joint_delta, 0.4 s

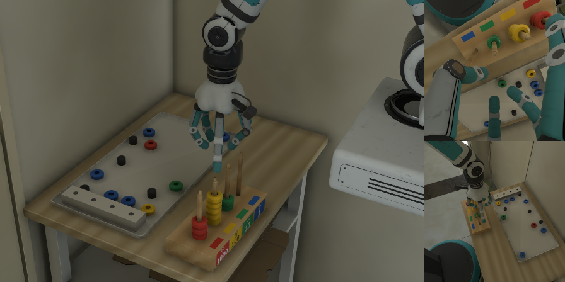R joints -9 19 131 1 30 1, 445 67 192, 0 1 -100, 99 13 0, 39, tips 0 -28 145, 98 -32 140, 16 22 145, -16 22 145, -101 -33 139. Torso joints 765. Base. Camera -53 1099 915, 38 -76 -53, -89 -46 3

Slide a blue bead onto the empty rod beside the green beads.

R633558431492514291504t500499501i513496490m501502501r499502501l489497491 B500500500
